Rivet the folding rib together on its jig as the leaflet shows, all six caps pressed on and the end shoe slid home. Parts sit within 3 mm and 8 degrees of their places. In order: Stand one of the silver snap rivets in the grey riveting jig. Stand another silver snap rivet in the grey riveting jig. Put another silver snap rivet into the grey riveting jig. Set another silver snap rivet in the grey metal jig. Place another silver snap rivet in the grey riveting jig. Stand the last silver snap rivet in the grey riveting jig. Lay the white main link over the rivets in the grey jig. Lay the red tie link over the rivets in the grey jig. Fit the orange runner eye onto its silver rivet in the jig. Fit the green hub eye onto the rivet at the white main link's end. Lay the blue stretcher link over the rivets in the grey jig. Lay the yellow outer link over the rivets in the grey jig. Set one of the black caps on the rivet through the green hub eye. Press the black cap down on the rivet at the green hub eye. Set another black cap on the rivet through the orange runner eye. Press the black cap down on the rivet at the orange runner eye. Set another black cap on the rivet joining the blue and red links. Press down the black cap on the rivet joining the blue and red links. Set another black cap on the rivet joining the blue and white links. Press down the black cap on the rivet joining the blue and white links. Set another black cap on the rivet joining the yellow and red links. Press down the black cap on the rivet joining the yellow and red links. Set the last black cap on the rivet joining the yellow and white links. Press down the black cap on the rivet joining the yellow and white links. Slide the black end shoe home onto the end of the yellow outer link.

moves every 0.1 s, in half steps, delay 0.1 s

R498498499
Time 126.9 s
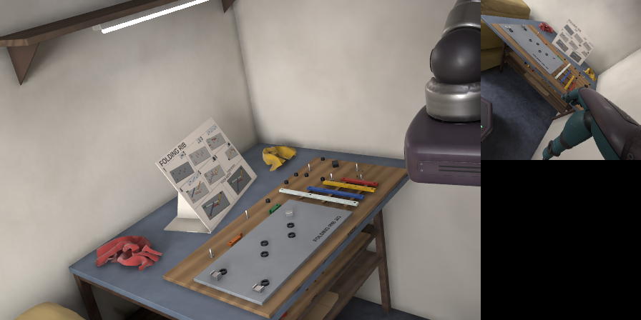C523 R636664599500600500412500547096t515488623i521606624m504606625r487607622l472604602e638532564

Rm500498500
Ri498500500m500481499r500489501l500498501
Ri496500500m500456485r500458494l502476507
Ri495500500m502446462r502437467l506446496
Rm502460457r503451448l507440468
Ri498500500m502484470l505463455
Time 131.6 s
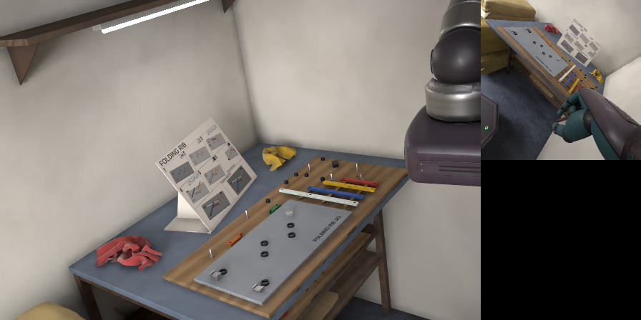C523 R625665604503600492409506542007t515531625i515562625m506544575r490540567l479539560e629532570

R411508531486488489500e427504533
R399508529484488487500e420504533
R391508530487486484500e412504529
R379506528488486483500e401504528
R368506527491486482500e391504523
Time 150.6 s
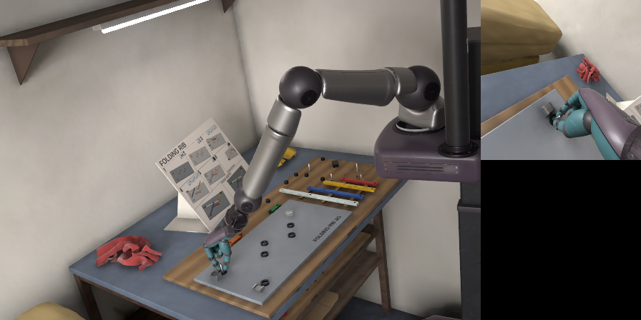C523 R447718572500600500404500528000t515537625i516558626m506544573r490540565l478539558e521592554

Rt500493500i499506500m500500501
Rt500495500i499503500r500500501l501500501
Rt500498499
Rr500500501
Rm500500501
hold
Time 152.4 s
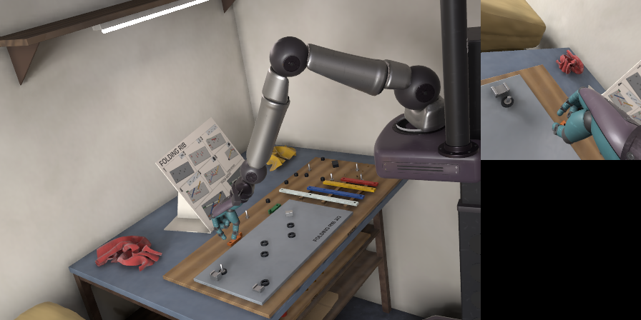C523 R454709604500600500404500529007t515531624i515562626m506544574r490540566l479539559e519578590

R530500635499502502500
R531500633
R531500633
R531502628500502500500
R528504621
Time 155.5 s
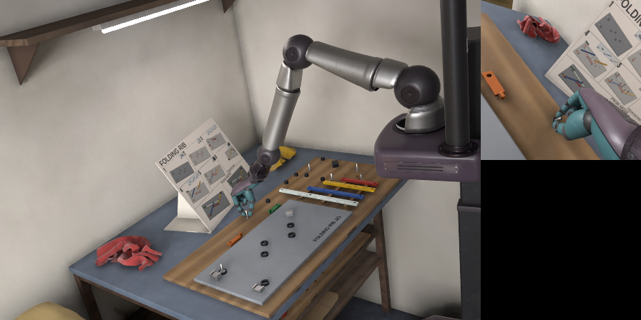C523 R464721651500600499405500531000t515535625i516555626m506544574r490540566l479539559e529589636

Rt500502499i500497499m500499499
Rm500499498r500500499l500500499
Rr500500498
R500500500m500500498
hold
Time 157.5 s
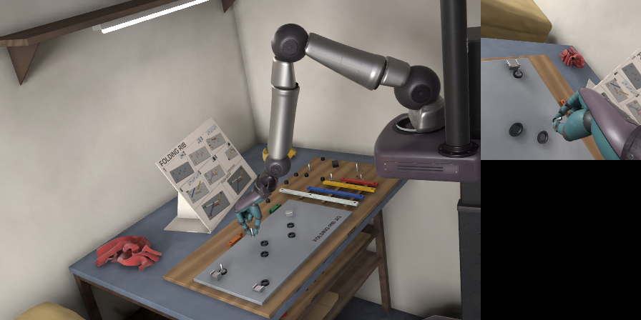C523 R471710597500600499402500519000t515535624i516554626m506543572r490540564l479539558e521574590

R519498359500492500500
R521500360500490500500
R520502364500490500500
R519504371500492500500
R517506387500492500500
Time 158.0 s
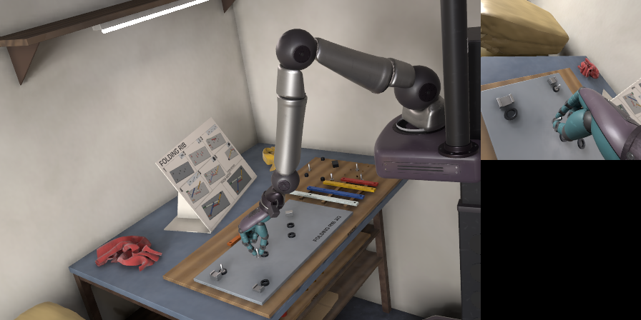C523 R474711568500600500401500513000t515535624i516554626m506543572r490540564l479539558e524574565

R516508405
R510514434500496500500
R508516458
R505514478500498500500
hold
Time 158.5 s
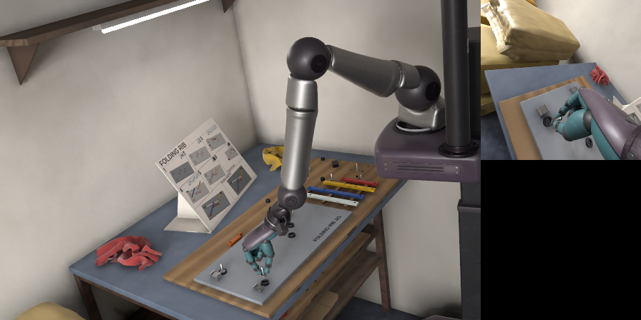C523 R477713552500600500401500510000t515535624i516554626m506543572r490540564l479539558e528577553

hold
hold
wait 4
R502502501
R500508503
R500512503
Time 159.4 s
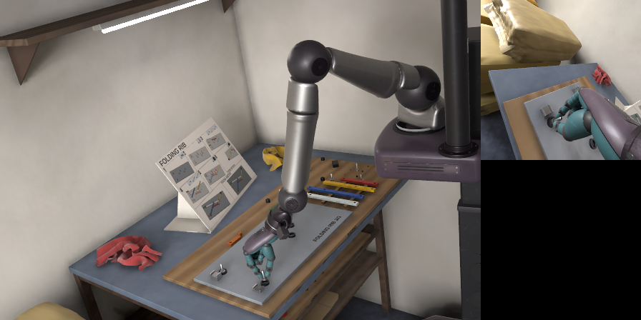C523 R477714551500600500400500509000t515535624i516554626m506543572r490540564l479539558e527578552

R502514501
R502512501
R502510501t501502500i500499500l500500499
R502506501t500501500l500500499
Rt500499500i500501500l500500501
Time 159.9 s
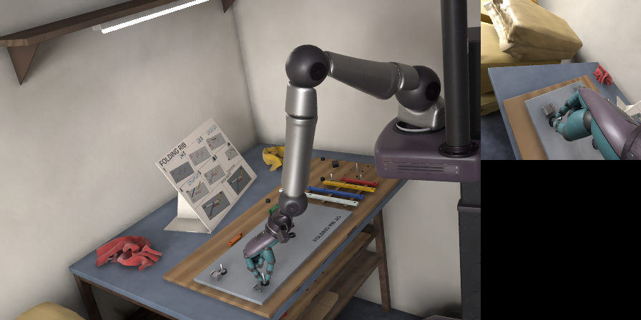C523 R476717551500600500400500509000t515535624i516554626m506543572r490540564l479539558e526580553

Rt500496500i500503500l500500501
Rt500495500i500505500
Ri499507500m500500501r500500501
Rt500499500m500500502r500500502l500500501
Rt500501500
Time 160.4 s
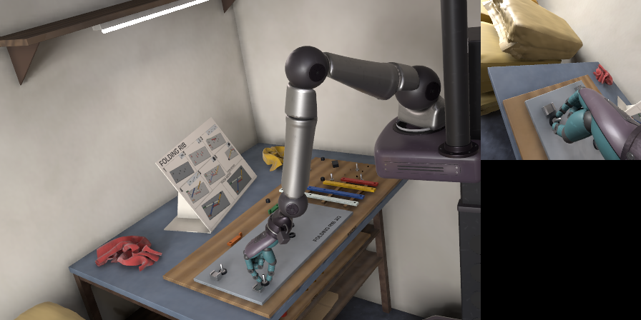C523 R476718551500600500400500509007t515530624i516560626m506543572r490540564l478539558e526581553

hold
Rm500500501
Rl501500500
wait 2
R503478500
R506458505
R516448531502504501500
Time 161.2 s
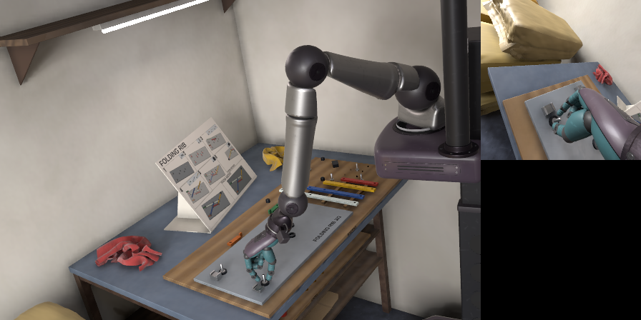C523 R476715551500600500400500509007t515531624i515562626m506543574r490540566l479539559e527578553

R531456564502508501500
R546472596500512500500
R555484617500514500500
R562492627500516500500
R563496628500516500500
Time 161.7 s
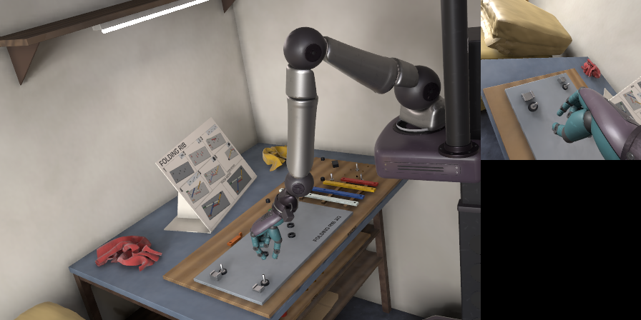C523 R485709569500600500402500517007t515531624i515562626m506543574r490540566l479539559e526571566

R565498630500516500500
R564500631498516499500
R565500632500516500500
R564500631500516500500
R564500631500516500500
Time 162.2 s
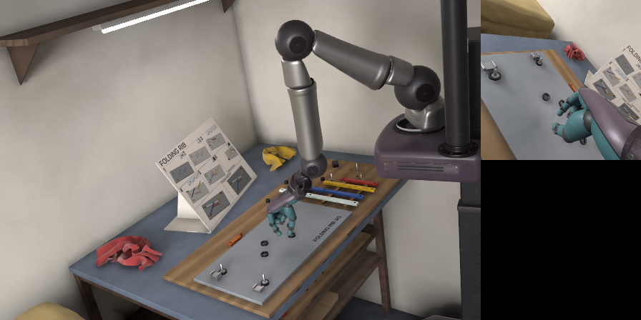C523 R497709597500600500404500529007t515531624i515562626m506543574r490540566l479539559e523570587

R564500631499516502500
R565500632499518502500
R564500631500518500500
R564498631500516500500
R564498631500516500500
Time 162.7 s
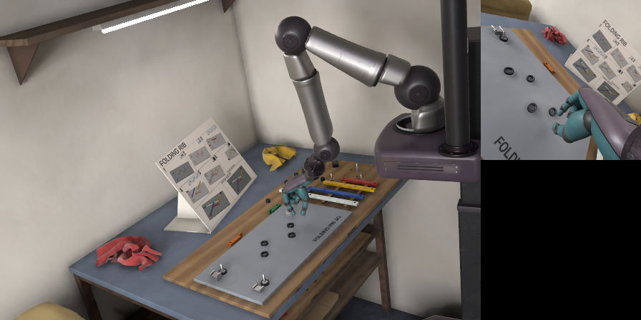C523 R510709624500600500408500540007t515531624i515562626m506543574r490540566l479539559e525571610

R565498632500516500500
R564500631500516500500
R564500631500516500500
R564500631500516500500
R564500631500516500500e557504582
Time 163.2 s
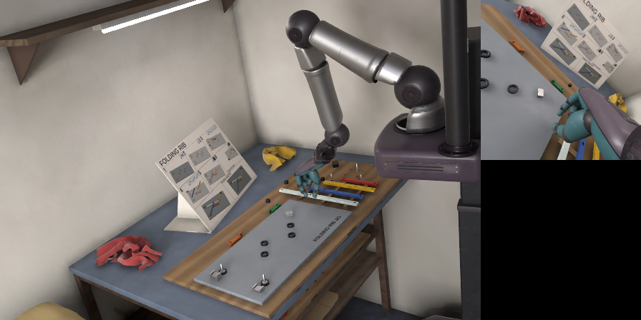C523 R523709651500600500413500550007t515531624i515562626m506543574r490540566l479539559e535572632

R564500631500518500500
R564498631500518500500
R563498628500516500500
R563500626500516500500
R560504620500514500500
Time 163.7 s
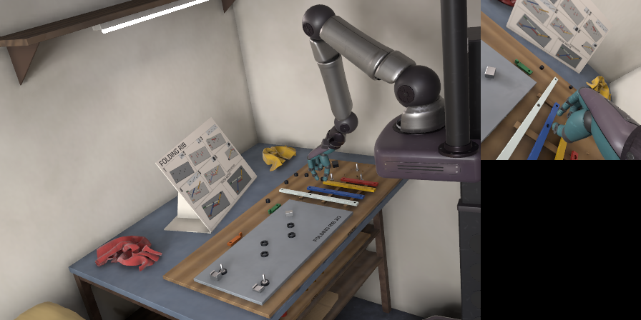C523 R535710678500600499420500560007t515531624i515562626m506543574r490540566l479539559e549573647

R551506606502514501500
R542510588502512501500
R531514561
R520518539501506498500
R511514519
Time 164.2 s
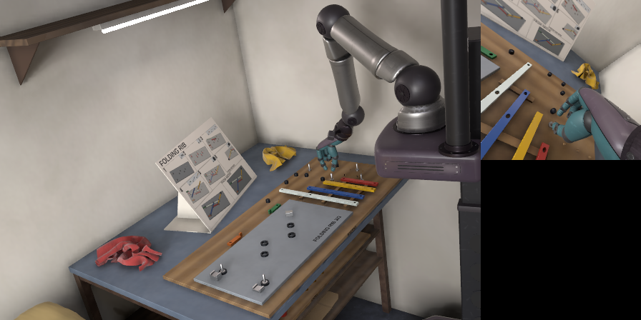C523 R544712696499600499425500566007t515531624i515562626m506543574r490540566l479539559e558577656

hold
R503502500500500500500
hold
hold
hold
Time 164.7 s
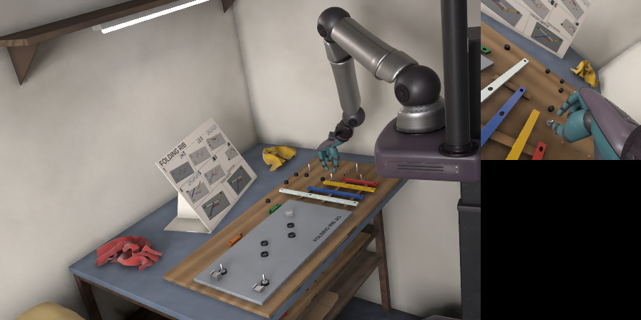C523 R544713697500600499425500566007t515531624i515562626m506543574r490540566l479539559e558578657

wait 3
R500510497
R501522496
R501532496e479536506
R501534498e481538508
R501528498e487530507
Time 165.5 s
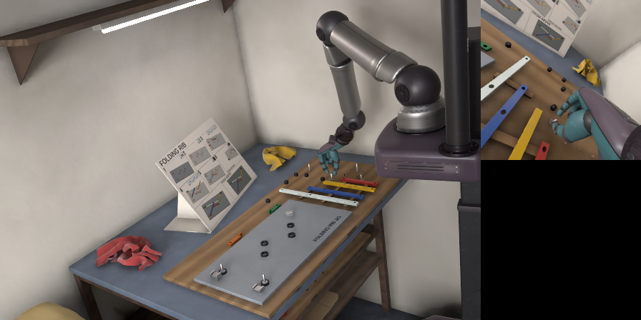C523 R544718696500600499425500566007t515531624i515562626m506543574r490540566l479539559e555582658

R500518500
R501508498
hold
hold
R501500498t500506500i501493500
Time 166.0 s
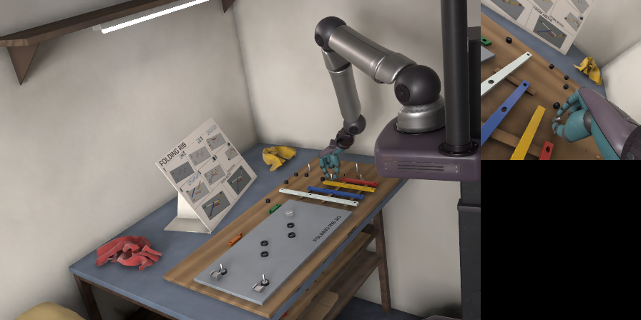C523 R544720696500600499425500566007t515531624i515562626m506543574r490540566l479539559e555585659

hold
R501502498t500505500i501493500
Rt500505500i501494499
Rt500502499i500496499
Rm500500498r500500499l500500499
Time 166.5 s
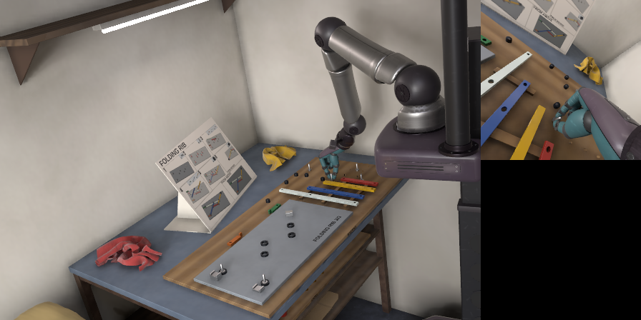C523 R544721696500600500425500566000t515537625i516555626m506543574r490540566l479539559e555585659

hold
Rm500500498r500501498l500500498
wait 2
R496480492
R489462481502496501500
R474450456502492501500
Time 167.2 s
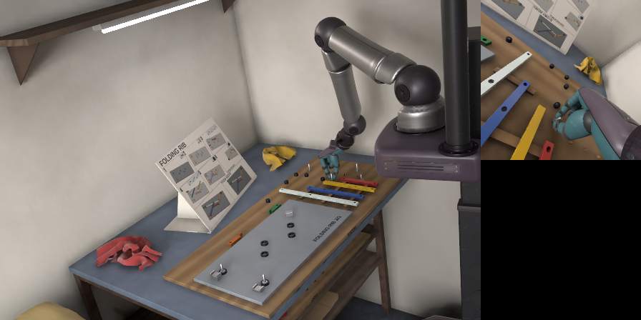C523 R544719696500600499425500566000t514536624i516554626m506544572r490541564l479539557e555583658

R458452428500486500500
R444462401500482500500
R434472385500478500500
R429482375500476500500
R427488374500474500500
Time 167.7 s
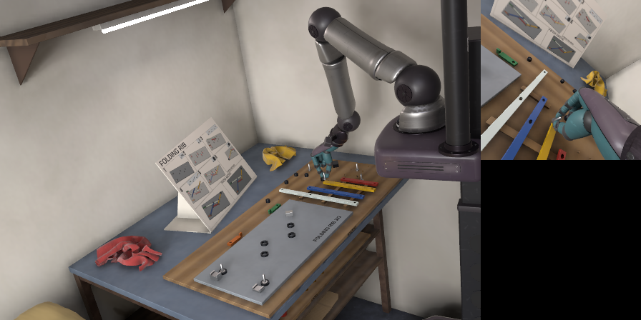C523 R534711679500600500418500557000t514536624i516554626m506543572r490541564l479539557e547574647

R425494373500474500500
R427498374500476500500e436494423
R427498374500476500500
R427500374500476500500
R425498373500476500500
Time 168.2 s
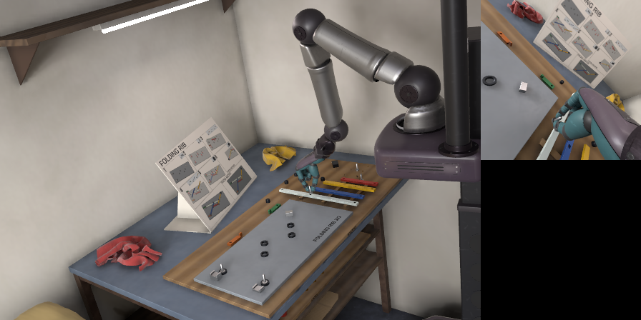C523 R518710653500600500409500542000t514536624i516554626m506543572r490541564l479539557e534572631

R428500372500476500500
R427498374500476500500
R427498374500474500500
R427498374500474500500
R427500374499476502500
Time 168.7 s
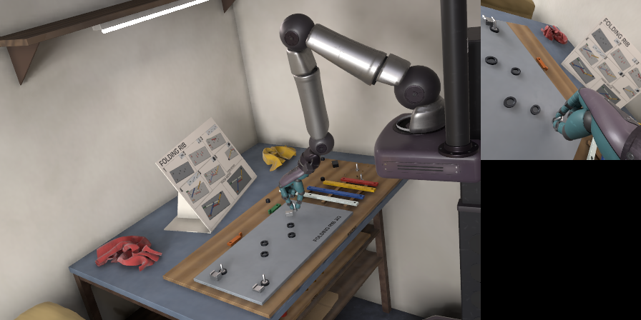C523 R502710627500600500403500525000t514536624i516554626m506543572r490541564l479539557e526572613

R427500374499476502500e476502406
R429500375499476502500e480502407
R429502378500476500500e484504412
R434504385500478500500e486508422
R441506398500480500500
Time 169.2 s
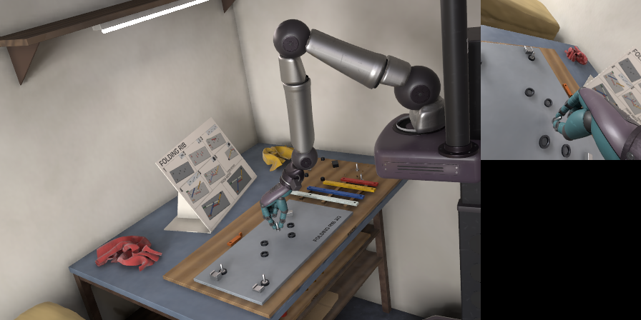C523 R487711601500600500400500508000t514536624i516554626m506543572r490541564l479539557e522572594

R453508415500484500500
R467514440500488500500
R480516461t501503500m500500499
R489512481499496502500
R498506493
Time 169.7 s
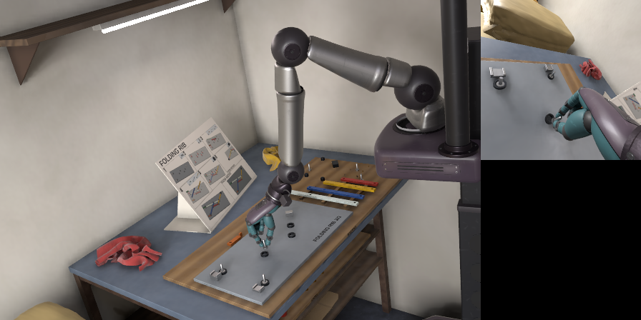C523 R478714586500600500400500498000t515536625i516554626m506544572r490541564l479539557e520575586

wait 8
R502498501
hold
hold
R500502503
R500506503
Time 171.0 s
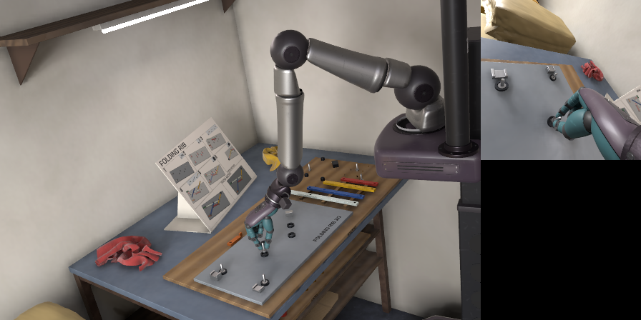C523 R478714586500600500400500498000t515536625i516555626m506544571r490541564l479539557e519576587

R500512503
R502514501
R502514501
R502510501t500502499i500498499
R502506501t500501500i500499500
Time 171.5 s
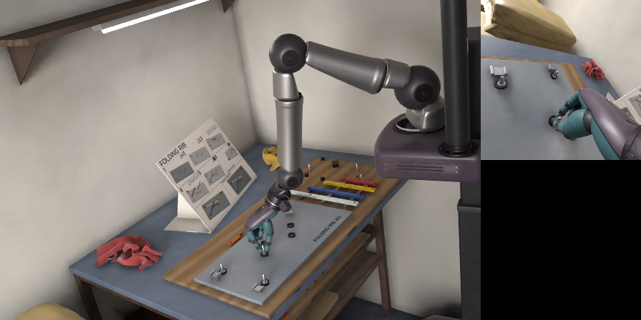C523 R477717586500600500400500498000t515536625i516555626m506544571r490541564l479539557e518579587

Rt500499500i500501500
Rt500497500i500503500
Rt500495500i499505500
Rt500494500i499508500m500500501r500500501l500500501
Rt500497500i499505500m500500502r500500502l500500502
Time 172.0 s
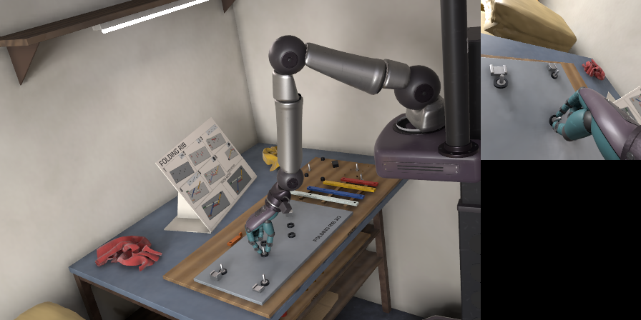C523 R477718586500600500400500498006t515531625i515560626m506544571r490541564l479539557e518579587

Ri500503499m500500502
Rt500501499m500500502
hold
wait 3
R503478500
R506458505
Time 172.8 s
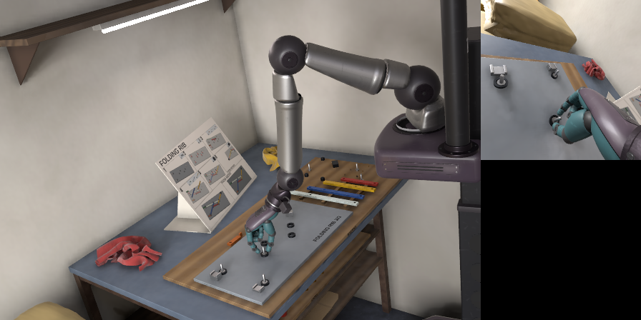C523 R477717586500600500400500498007t515531624i516562625m507544574r490541566l479539559e518579587

R524448524500508500500
R549456550501514498500
R572470576501524498500
R588484592500528500500
R598492602500532500500
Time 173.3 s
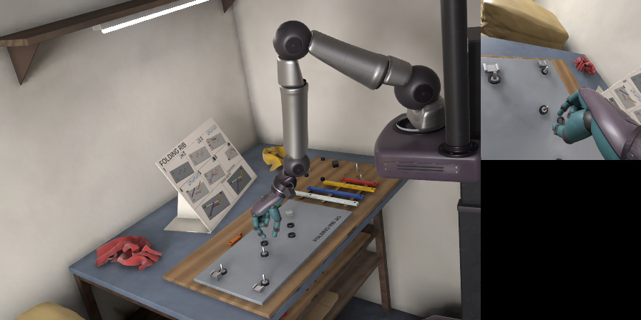C523 R487709596500600500400500509007t515531624i516562625m507544574r490541566l479539559e523570591

R601496605500532500500
R601498605500532500500
R599498606500532500500
R599500606500532500500e511510573
R599500606500532500500e512512577
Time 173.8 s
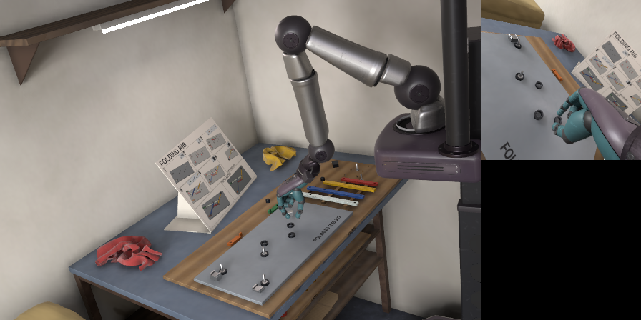C523 R507709618500600500405500532007t515531624i516562625m507544574r490541566l479539559e525570606

R601500605500532500500e515512579
R601498605500532500500
R601498605500532500500
R601498607500532500500
R601500605500532500500
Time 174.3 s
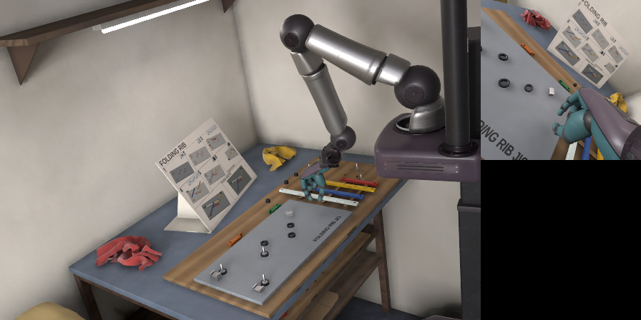C523 R527709640500600500415500552007t515531624i516562625m507544574r490541566l479539559e530573624

R601500605501532498500
R601500605501532498500
R599498606500532500500
R601498605500532500500e560506572
R601498605500532500500e560506566
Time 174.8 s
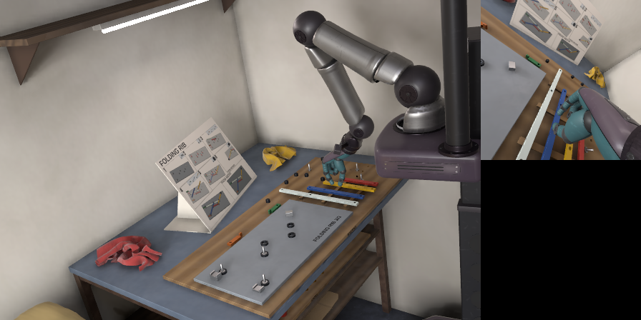C523 R548709662500600500429500571007t515531624i516562625m507544574r490541566l479539559e541575642

R596500601500532500500
R590502596500530500500
R580508583500526500500
R568510568501522498500
R548514549501516498500
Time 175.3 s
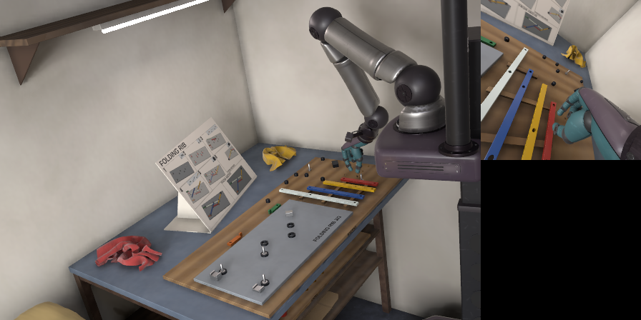C523 R565710681500600500445500583007t515531624i516562625m507544574r490541566l479539559e553577653

R532518531501510498500
hold
R506508505
hold
hold
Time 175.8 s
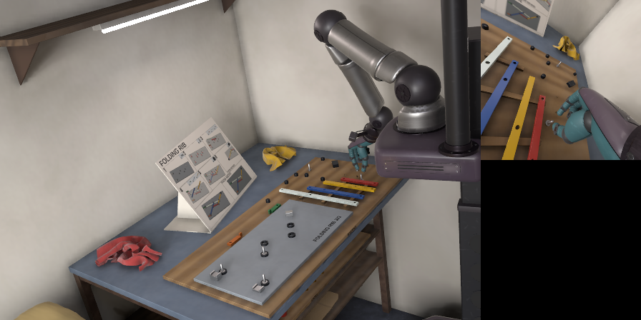C523 R569712686501600500449500586007t515531624i516562625m507544574r490541566l479539559e555579656

hold
hold
hold
R501500496
hold
hold
R500498497
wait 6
R501512498
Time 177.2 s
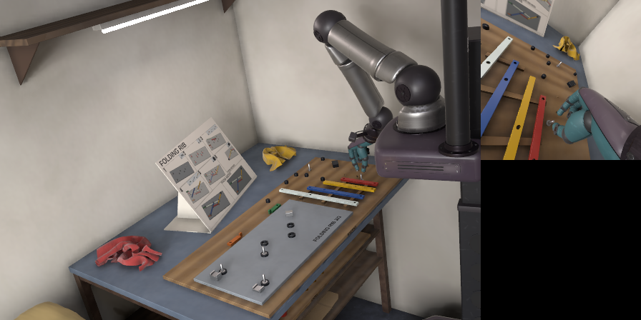C523 R569712685501600500449500586007t515531624i516562625m507544574r490541566l479539559e554580656

R503526500
R504536498
R503538500
R503530497
R501522498
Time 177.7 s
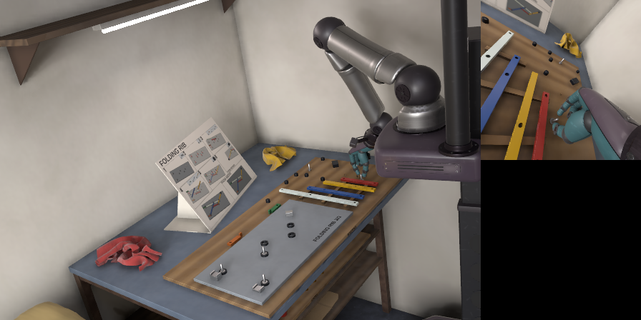C523 R569719685501600500449500586007t515531624i516562625m507544574r490541566l479539559e554586658

hold
hold
hold
Rt500504500i500496500
R501500498499500502500
Ri500496500
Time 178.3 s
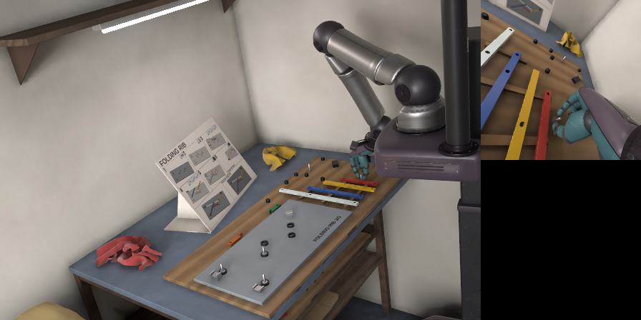C523 R569720685501600500449500586004t515533624i516561625m507544574r490541566l479539559e553588659

Rt500503500i500496500
R501500498t500503500i500496500
Rt500503500i500496500
Rt500504500i500495500
Rt500501499i500498499
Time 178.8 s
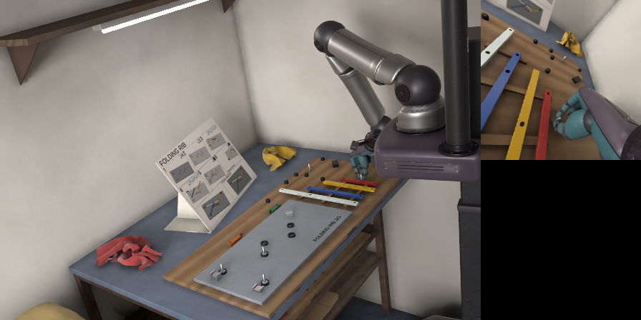C523 R569720685500600499449500586000t515537624i516556626m506544574r490541566l479539559e554588659

Rm500500498r500500499l500500499
hold
Rm500500498r500500498
Rl501500499
Rm500500499
Rt501501500
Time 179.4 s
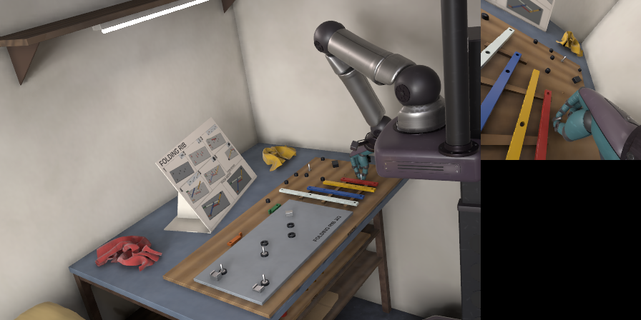C523 R569720685500600499449500586000t515536624i516555625m507544572r490541564l479539558e554588659

hold
hold
R500478497t500502500i500499500
R495460493502498501500
R473448473502492501500
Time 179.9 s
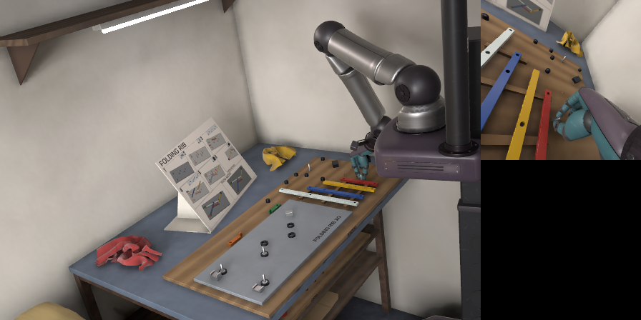C523 R569719685500600499449500586000t515536624i516556625m507544572r490541564l479539558e554585658

R446452449500484500500e465452451
R421464426500476500500
R405476410500472500500
R400486404500470500500i500498500
R397490401500470500500
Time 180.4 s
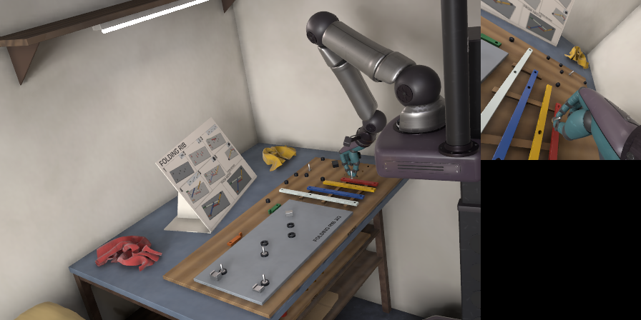C523 R556711673500600500437500578000t515537624i516556626m507544571r490541564l479539558e544577647

R397494401500470500500i500497499
R397498401500470500500t500502500
R397500401500470500500
R397500401500468500500e447490413
R396498403500468500500e452490410
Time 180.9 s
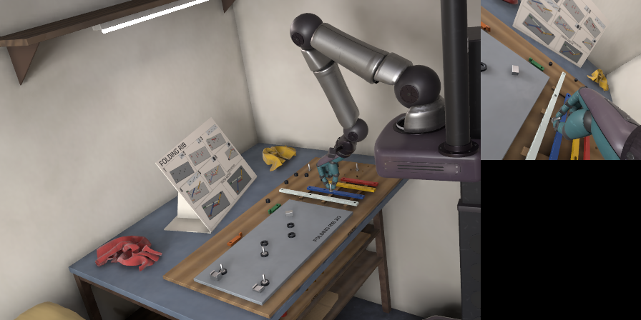C523 R534710653500600500422500563000t515536625i516555626m507544571r490541564l479539558e532575631

R394498402499468502500
R396498403499470502500
R397498401499470502500
R396498403500470500500
R396500403500468500500
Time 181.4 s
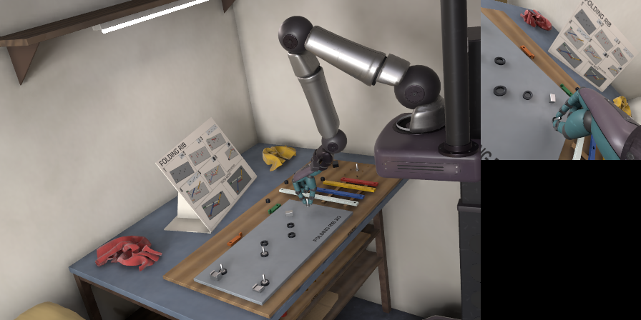C523 R512710632500600500410500544000t515536625i516555626m507544571r490541564l479539558e525572613

R397500401500468500500
R399500403500470500500
R402502405499470502500
R407504412499472502500
R418506423499476502500
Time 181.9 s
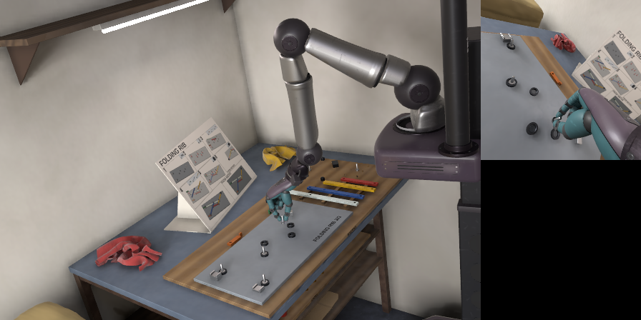C523 R491711612500600500403500523000t515536625i516555626m507544571r490541564l479539558e522572600

R431508436502480501500
R452512454502486501500
R470516470500490500500
R487512484
hold
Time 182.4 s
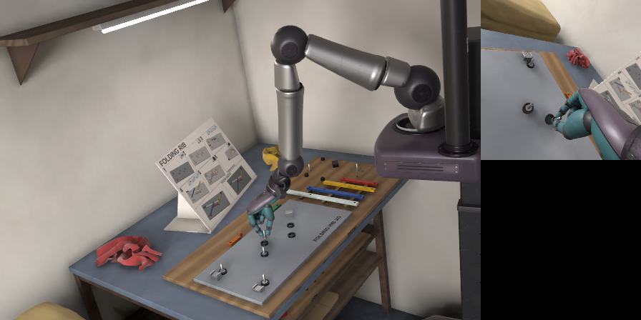C523 R479714601500600500401500511000t515536625i516555626m507544571r490541564l479539558e520576594

R500502500
hold
hold
R502498501
hold
hold
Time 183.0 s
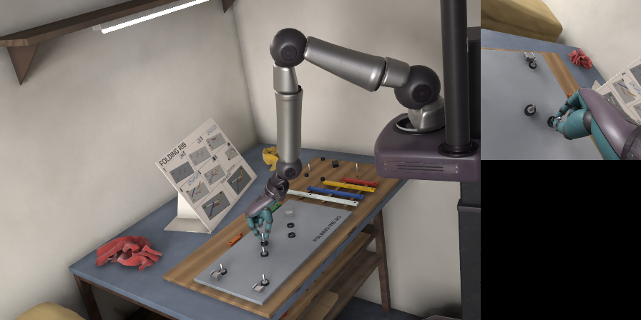C523 R478714601500600500401500511000t515536625i516555626m507544571r490541564l479539558e520576594

R503496503
hold
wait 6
R503502503
R503506503
R503510503
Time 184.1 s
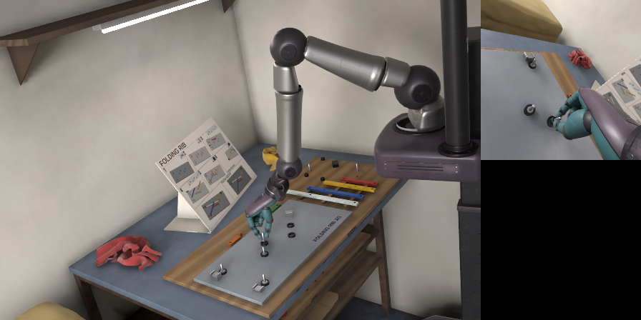C523 R478715601500600500401500511000t515536625i516555626m507544571r490541564l479539558e520576595

R503512500
R503512500
R503512500i500499499
Rt500501500i500499500
Rt500499500i500501500
